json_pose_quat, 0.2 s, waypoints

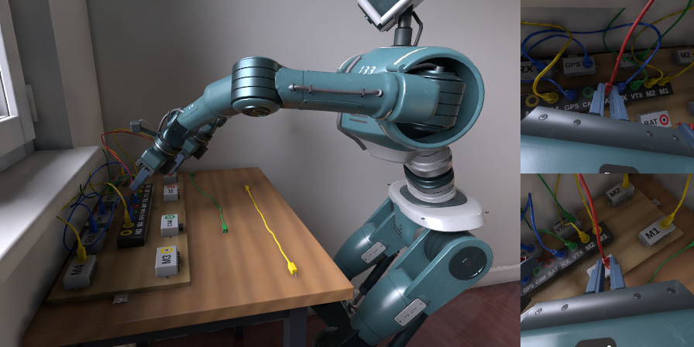R 616 -119 858, 63 -11 -77, -16 -99 1, 11. L 673 28 856, 64 -5 -77, -10 -99 -1, 11. Base. Camera 342 861 1155, 2 -95 -30, -100 -2 0
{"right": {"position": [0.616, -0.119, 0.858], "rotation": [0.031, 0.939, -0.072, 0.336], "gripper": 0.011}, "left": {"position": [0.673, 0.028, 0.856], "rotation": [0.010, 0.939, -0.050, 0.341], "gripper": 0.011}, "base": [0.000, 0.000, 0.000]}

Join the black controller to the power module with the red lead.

{"right": {"position": [0.621, -0.120, 0.839], "rotation": [0.028, 0.937, -0.077, 0.339], "gripper": 0.000}, "left": {"position": [0.678, 0.028, 0.838], "rotation": [0.013, 0.938, -0.047, 0.344], "gripper": 0.000}}
